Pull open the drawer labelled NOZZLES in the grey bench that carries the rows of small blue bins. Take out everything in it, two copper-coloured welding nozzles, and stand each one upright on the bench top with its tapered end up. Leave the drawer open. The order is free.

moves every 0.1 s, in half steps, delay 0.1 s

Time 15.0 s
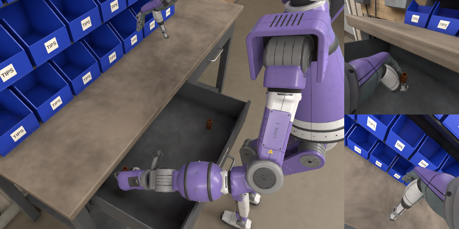C548 R482629471500600500413500549096t515488623i521606624m504606625r487607622e557580514 L457718376476571566595503531015t515474624i516432625m506457574r490460566e562662341

Lt501488497i501511497m500500497r500500497
L500500500t501484495i502516495
Li502515495m500500497r500500497
L504498498t501484495i502516495m500500497r500500497
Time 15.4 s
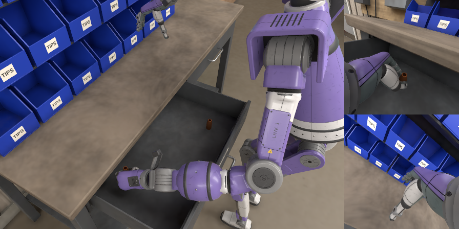C548 R482629471500600500413500549096t515488623i521606624m504606625r487607622e557580514 L457718376476571566595503531009t515470624i515436625m506456572r490460564e562662341

L518484489m500500497
L535468479m500500497r500500497
L547458472m500500497
L553452470m500500497r500499497
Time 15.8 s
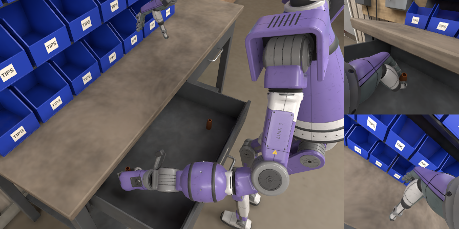C548 R482629471500600500413500549096t515488623i521606624m504606625r487607622e557580514 L461714374476571566595503532009t515470624i515436625m506456569r490460560e566661338

L533430481
L510410496502502500500m500500497r500499498
L496398502
L488398506m500499498r500499499
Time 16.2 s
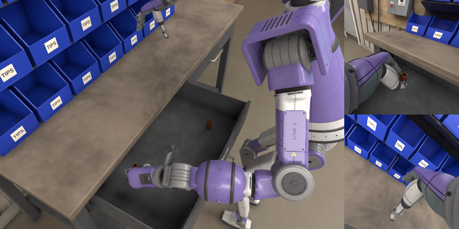C548 R482629471500600500413500549096t515488623i521606624m504606625r487607622e557580514 L468699369476571566595503531009t515470624i515436625m506456565r490459557e576655332

L480398511500502500500
L469404515
L449422524500504500500m500499499r500499499
L429442533
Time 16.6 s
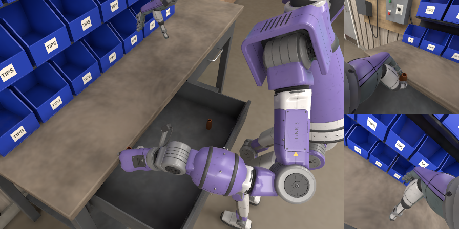C548 R482629471500600500413500549096t515488623i521606624m504606625r487607622e557580514 L464678371477571566595503531009t515470624i515436625m506455563r490458557e572652329

L423472537500504500500
L427496535
L445518526
L465530515
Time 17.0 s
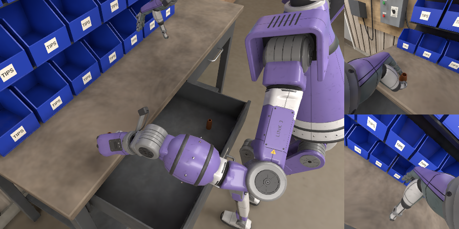C548 R482629471500600500413500549096t515488623i521606624m504606625r487607622e557580514 L449670379479571567596502528009t515470624i515436625m506455562r490457556e553649330

L482524509
hold
hold
hold
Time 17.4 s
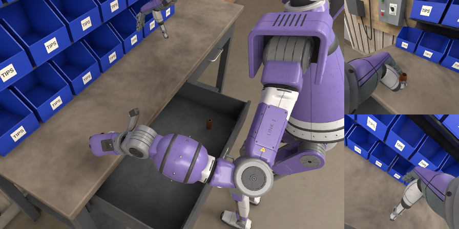C548 R482629471500600500413500549096t515488623i521606624m504606625r487607622e557580514 L443675381479571567596503528009t515470624i515436625m506455562r490457556e549650332

L500512500
L500522500t501488497i502513496
L500518500t501496499i501504499
Lt500501500i500499500
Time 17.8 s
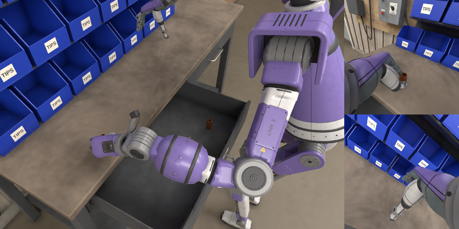C548 R482629471500600500413500549096t515488623i521606624m504606625r487607622e557580514 L444678381478571567596503528010t515470624i515436625m506455562r490457556e549651333

Lt500501500
Lt500502500i500498500
Lt500502500i500498500
Lt500506500i500494500m500500502r500501502
Lt500506500m500502506r500501505
Lm500502507r500503506
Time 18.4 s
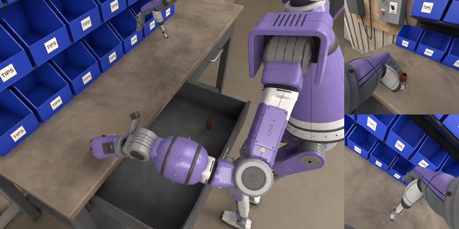C548 R482629471500600500413500549096t515488623i521606624m504606625r487607622e557580514 L444678381478571567596503528018t515475624i515431625m506455563r490458557e549651333

Lm500501508r500502506
Lm500500506r500501505
Lm500501503r500500504
Lm500500502
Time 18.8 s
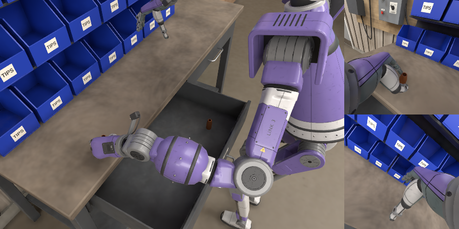C548 R482629471500600500413500549096t515488623i521606624m504606625r487607622e557580514 L444678381478571567596503528021t515478624i515428625m506457572r490460564e549651333

hold
hold
Rm500499500
Ri498500500m500485500r500492501
Ri496500500m500453485r500462496
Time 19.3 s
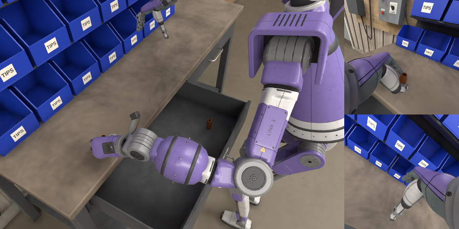C548 R482629471500600500413500549096t515488623i521606624m504605625r487606622e557580514 L444678381478571567596503528021t515478624i515428625m506457574r490460566e549651333

Ri495500500m501445465r502437471
Rm502458453r502447450
Ri498500500m502482464r503473454
Rm501495483r501495473
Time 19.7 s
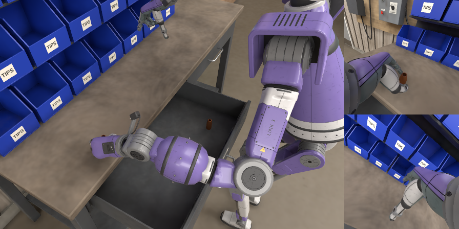C548 R482629471500600500413500549072t515488623i516604624m505546585r489541584e557580514 L444678381478571567596503528021t515478624i515428625m506457574r490460566e549651333

Rm501499495r500500491
Rr500501495
R508510496t500505501i500495501m500500499 L502486494t500506500i500494500
R522530487500502500500t500511501i500489501r500500499 L505462484
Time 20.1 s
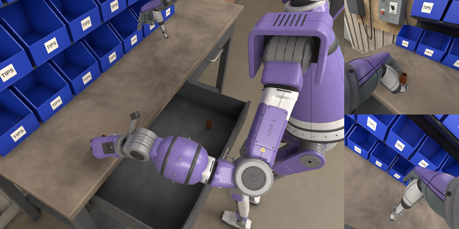C548 R482629471500600500413500549072t515488623i515605624m506544575r490540567e557580514 L444678381478571567596503528021t515478624i515428625m506457574r490460566e549651333

R537550478500502498500t500512501i500489501 L507438480
R549566472500504498500t500513500i500488500 L505420480500502498500
R553572470500504498500t500512500i500487500 L501414480t500501500
R557576466500502496500t500513500i500487500 L499408482502504500500
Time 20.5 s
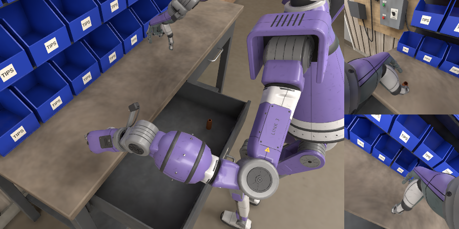C548 R490641466501600500414500551049t515503624i516590625m506543574r490540566e556584515 L445663377479571567596502528030t515484624i515422625m506457574r490460566e549646329

R561576464t500507500i500494500 L497416482502504500500
R559574464t501521498i501481498m500500498r500500498 L497436484500504498500
R559572462500498498500t500502500i500497500m500500501r501500500 L498460490
R559570462500496496500t500506500i500493500m500501500r500500499 L500484496
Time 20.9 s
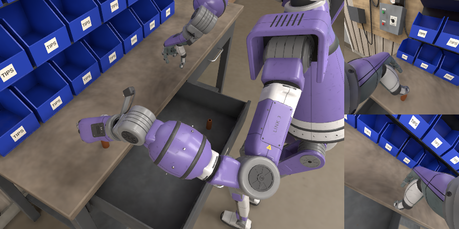C548 R504658459502600500414502551023t516520624i516573625m506544573r490540565e554592514 L444647373481571568597502525030t515484624i515422625m506457574r490460566e546639325

R560570460500496496500t499494501i499507501m500500501r500500501
R560568460500494498500
R562570457500494498500
R562570457500494498500
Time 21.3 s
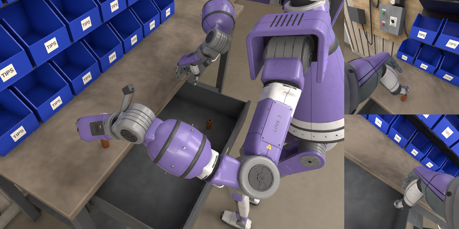C548 R517673450504600500412503548029t515517625i515577625m506544574r490540566e551601510 L445646373481571568597502525030t515484624i515422625m506457574r490460566e545638324

R562570457500492498500
R560570458500492498500e491562464
R559572462500494498500e505588470
R557572464500494498500e525612479
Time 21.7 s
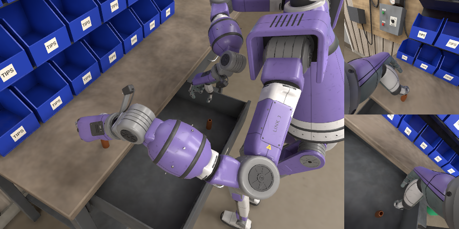C548 R531689441505600500410504543030t515516625i515578625m506544574r490540566e549613502 L445646373481571568597501525030t515484624i515422625m506457574r490460566e545638324

R545566474500496498500e531598485
R530556489500500496500e522560487
R516538495e510528492
R504516498e504510496
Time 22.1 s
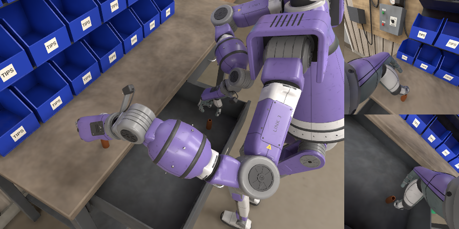C548 R540703436507600501409506542030t515516625i515578625m506544574r490540566e554633498 L445646373481571568597502525030t515484624i515422625m506457574r490460566e545638324

R500504500500500500500
hold
hold
R502518502t500505500i500495500
R502540502t500507499m500500499r500500499
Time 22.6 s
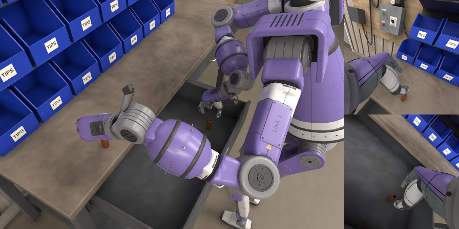C548 R540703436507600501409506542030t515516625i515578625m506544574r490540566e554634498 L445646373481571568597502525030t515484624i515422625m506457574r490460566e545638324

R504550502t500504500i500498500m499500500r500501500
R504546500t500504500i500496500m500500501r500501500e518532495
R504542500t500508500i500490500m500500501r500500501e520532497
R502536500t500511500i500488500r500499500
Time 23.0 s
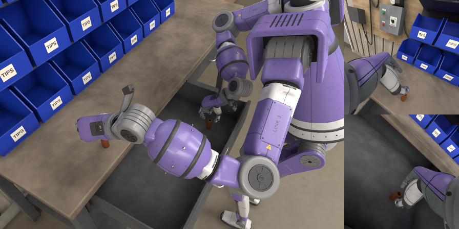C548 R540713437508600501409506542022t515521624i515574626m506543574r490541566e557639497 L444646373481571568597502525030t515484624i515422625m506457574r490460566e545638324

R500520502t500503499i500497499m500500499
R500508500t501509498i501492498m500500498r500500498
R502502500t502514496i502487496m500500497r500500497
Rt502517495i502484495m500500497r500500497
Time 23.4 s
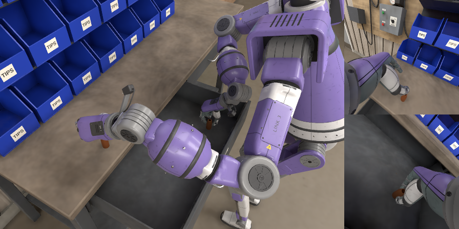C548 R541718437507600501409506542011t515529624i516565625m506543574r490540566e558642496 L444646373481571568597502525030t515484624i515422625m506457574r490460566e545638324

Rm500500497r500500497
Rm500500497r500500497
R498496500m500500497r500500497
R496474502i503485495m500500497r500500497
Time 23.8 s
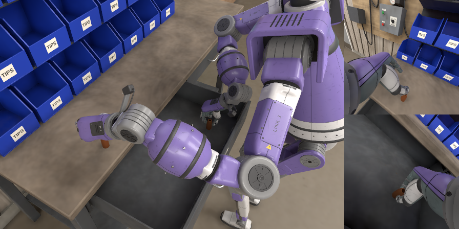C548 R541718437507600501409506542008t515531624i515564625m506544570r490540562e558642496 L444646373481571568597502525030t515484624i515422625m506457574r490460566e545638324

R492448506
R488424508t501515496m500500497r500501497
R484406509
R482398511m500500497
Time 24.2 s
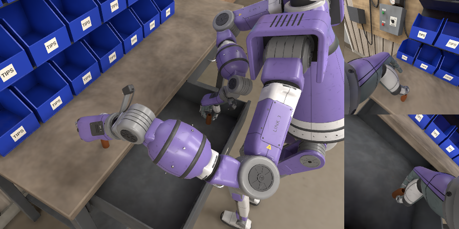C548 R539707438507600501409506542008t515531624i516564625m506544567r490540558e556636499 L444646373481571568597502525030t515484624i515422625m506457574r490460566e545638324

R479400515r500501499e487448525
R469404523502498500500e493446530
R455412530m500501499r500501499
R442428540500498500500
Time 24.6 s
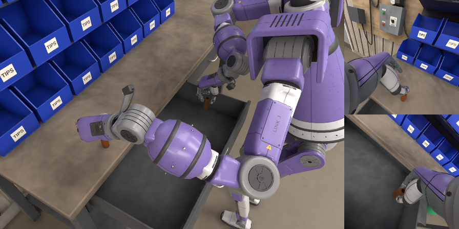C548 R534686441507600501409506541008t515531624i516564625m506544564r490542556e553624505 L445646373481571568597502525030t515484624i515422625m506457574r490460566e545638324

R432444549500496500500
R422462555500496500500
R418478557
R414486561500498500500
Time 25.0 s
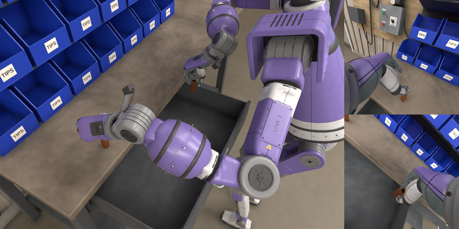C548 R520673451507600501408506539009t515531624i516564625m506545563r490542556e555612514 L445646373481571568597502525030t515484624i515422625m506457574r490460566e545638324

R416492559500496500500
R424498553
R434508547500498502500
R449516538500498502500
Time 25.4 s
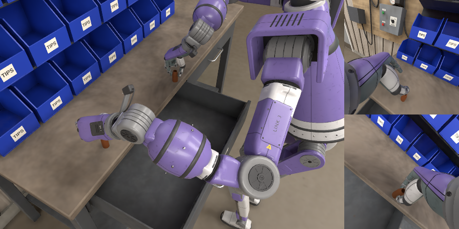C548 R502671463508600502407507537009t515531624i516564625m506545563r490542556e558608519 L444646373481571568597502525030t515484624i515422625m506457574r490460566e545638324

R463522528
R481516515t503515495r500501500
hold
R500500500
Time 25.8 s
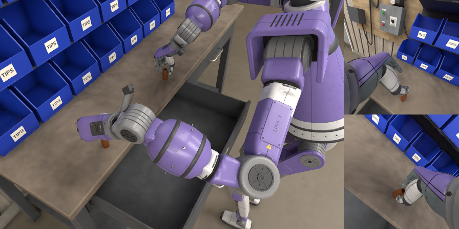C548 R493675470508600502407507536009t515531624i516564625m506545563r490543556e558609519 L444646373481571568597502525030t515484624i515422625m506457574r490460566e545638324

hold
R500502500
R500512500
R500522500t502511497i501488497
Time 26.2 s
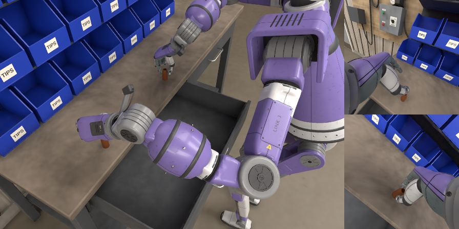C548 R493675470507600502407506536008t516531624i516564625m506545563r490543556e558610519 L444646373481571568597502525030t515484624i515422625m506457574r490460566e545638324

R500518498t500504499i500496499
Rt500499500i500501500
Rt500499500
Rt500498500i500502500
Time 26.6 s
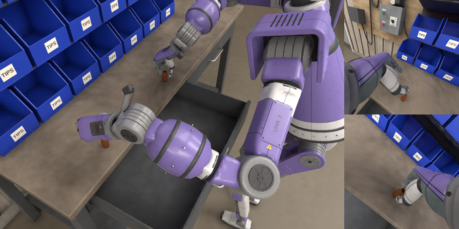C548 R493677470507600502407506536010t515530624i516565625m506545563r490543556e558611518 L445646373481571568597502525030t515484624i515422625m506457574r490460566e545638324

Rt500498500i500502500
Rt500494500i500506500m500500502r500499502
Rt500494500m500499506r500499505
Ri499503500m500498507r500497507
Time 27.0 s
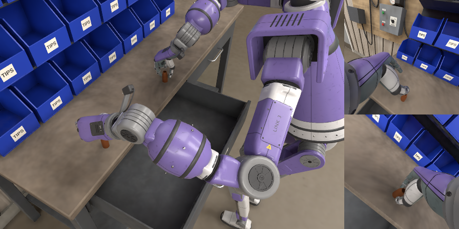C548 R493678469507600502407506536015t515527624i516568625m506545564r490543556e558611518 L445646373481571568597502525030t515484624i515422625m506457574r490460566e545638324

Ri499501500m500499507r500498507
Rm500500505
Rm500500502r500500503
Rm500501502
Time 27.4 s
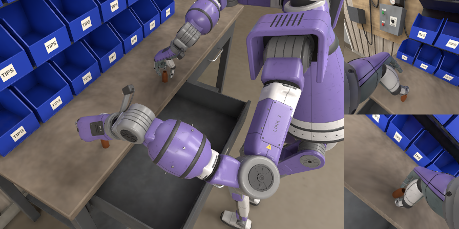C548 R493678469507600502407506536020t515522624i515572625m506543572r490540564e558611518 L444646373481571568597502525030t515484624i515422625m506457574r490460566e545638324

hold
hold
R500472500t500493500i500506500m500500501
R498442500t500496500i500504500
R498422502t500492500i500508500
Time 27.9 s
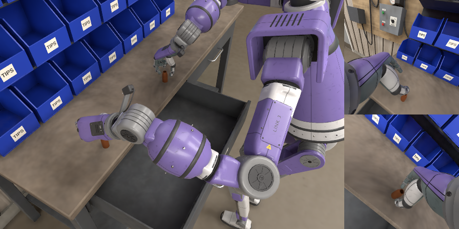C548 R493673469507600502407506536025t515519624i515575625m506544574r490540566e558610519 L444646373481571568597502525030t515484624i515422625m506457574r490460566e545638324

R496412504t500489500i500511500
R494404508500502498500t500484500i500515500
R494408510t500486500i500513500
R494424510i500508500
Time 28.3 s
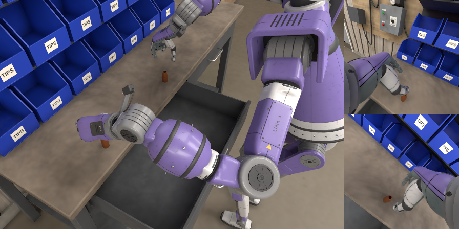C548 R492654471507600501407506537046t515505624i515589625m506544574r490540566e559599520 L444646373481571568597502525030t515484624i515422625m506457574r490460566e545638324

R496444510500502500500
R496470506
hold
hold
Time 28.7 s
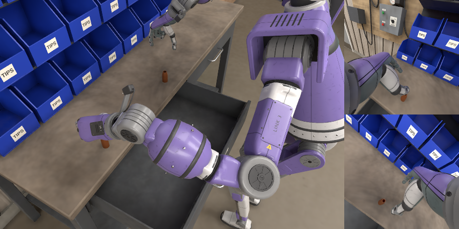C548 R491644472507600501408506538055t515499624i515594625m506544574r490540566e559593521 L445646373481571568597502525030t515484624i515422625m506457574r490460566e545638324

hold
hold
hold
hold
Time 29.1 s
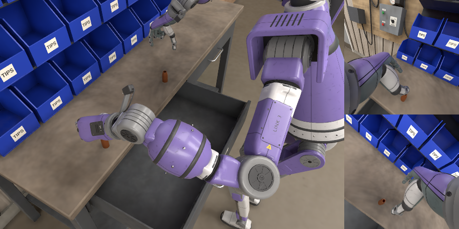C548 R491644472507600501408506538055t515499624i515594625m506544574r490540566e559593521 L445646373481571568597502525030t515484624i515422625m506457574r490460566e545638324

hold
hold
hold
hold
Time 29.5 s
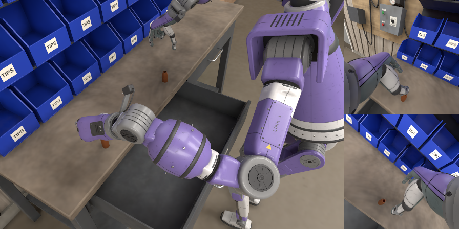C548 R491644472507600501408506538055t515499624i515594625m506544574r490540566e559593521 L444646373481571568597502525030t515484624i515422625m506457574r490460566e545638324

done
